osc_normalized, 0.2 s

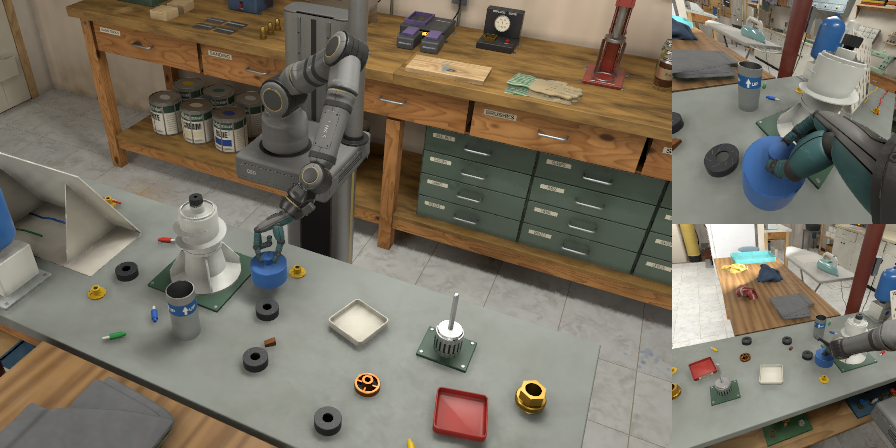R 469 183 89, 46 20 -86, 41 -91 0, 10, tips 14 23 104, 13 53 105, 5 38 53. Base. Camera 1407 797 1014, -73 -34 -60, -44 90 2

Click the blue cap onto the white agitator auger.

[0.007, -0.039, 0.281, 0.001, -0.002, -0.107, 1.00, -0.006, 0.007, 0.000, -0.001, -0.009, -0.005, 0.000, 0.000, 0.000, 0.000, 0.000, 0.000]
